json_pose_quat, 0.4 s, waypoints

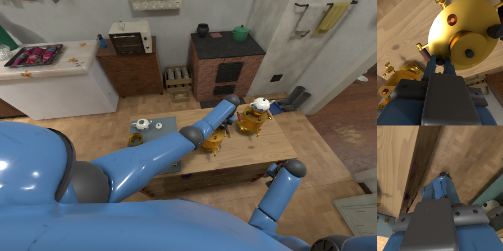R 384 -364 170, 7 -4 -100, -52 -85 -1, 32. L 626 -72 223, 0 0 -100, 28 96 0, 23. Base. Head 14 56. Camera 99 18 947, 55 14 -83, 25 -97 0
{"right": {"position": [0.384, -0.364, 0.170], "rotation": [0.008, 0.962, -0.270, 0.038], "gripper": 0.032}, "left": {"position": [0.626, -0.072, 0.223], "rotation": [0.001, 0.143, 0.990, 0.000], "gripper": 0.023}, "base": [0.000, 0.000, 0.000], "head": [0.251, 0.971]}

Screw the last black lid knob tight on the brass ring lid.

{"right": {"position": [0.385, -0.364, 0.170]}, "left": {"position": [0.626, -0.072, 0.222], "rotation": [0.001, 0.131, 0.991, 0.000], "gripper": 0.038}}
